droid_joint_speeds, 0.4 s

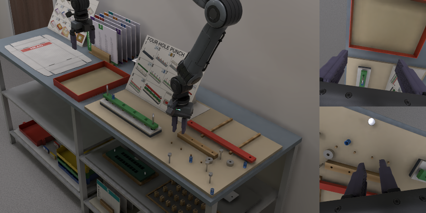R joints -6 77 -87 108 4 -31 58, 21 -412 138, 0 0 -100, -49 87 0, 27. L joints -44 78 -43 139 -4 -57 -5, 40 291 266, 0 0 -100, 100 0 0, 94. Torso joints 735. Base. Camera -1023 -1422 1145, 58 62 -53, 74 -67 2

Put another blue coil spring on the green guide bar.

[-0.02, -0.09, 0.03, -0.62, -0.03, 0.52, 0.02, 0.71, 0.00, 0.00, 0.00, 0.00, 0.00, 0.00, 0.00, 0.00, 0.000, 0.000, 0.000, 0.000]
